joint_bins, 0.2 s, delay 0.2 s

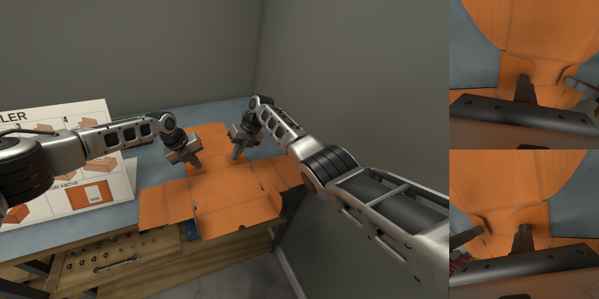R joints 58 5 -25 35 45 -90 1, 585 -120 883, -5 37 -93, 15 -92 -37, 0. L joints 76 13 -97 54 101 -56 46, 563 16 883, 7 -38 -92, 15 -91 38, 0. Torso joints 480. Base. Head -9 43. Camera 121 -12 1359, 72 -11 -68, -15 -99 0

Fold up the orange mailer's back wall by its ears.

128 130 129 134 129 122 130 0 131 132 129 134 129 124 130 0 128 128 128 128 128 128
